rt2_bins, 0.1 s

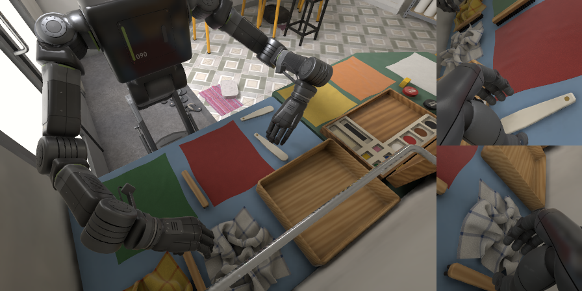R 636 -165 103, 31 -3 -95, 18 98 3, 40, tips 15 19 124, 21 75 125, 4 74 125, -12 75 122, -27 77 109. L 461 258 83, -1 0 -100, -28 96 0, 55, tips 15 -12 124, 21 -82 125, 4 -82 125, -12 -83 122, -28 -84 109. Base. Camera 754 -146 663, -50 28 -82, 52 86 -2

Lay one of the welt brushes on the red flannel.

0 130 124 126 126 127 134 148 128 128 128 128 128 128 128 128 128 128 128 128 128 128 128 129 126 126 128 128 121 110 128 128 128 128 128 128 128 128 128 128 128 128 128 128 128 128 128 128
